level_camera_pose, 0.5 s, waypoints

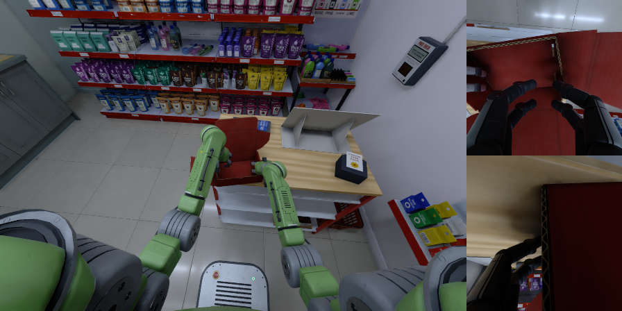R 143 737 515, -8 74 66, -99 0 -12, 5, tips 19 -6 144, 18 15 143, -18 16 144, -18 -6 144. L -58 655 476, 6 96 27, -100 5 4, 24, tips 18 20 146, 18 -20 147, -18 -20 146, -18 20 146. Base. Head 5 52. Camera 1623, 0 78 62, 100 0 0
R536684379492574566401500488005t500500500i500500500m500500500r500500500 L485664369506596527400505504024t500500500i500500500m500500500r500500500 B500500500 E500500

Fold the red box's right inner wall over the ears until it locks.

R536688379491572568401500488000t500506497i500495499m500494498r500509496 L510660378540590519410542487007t500492500i500509500m500506500r500490500
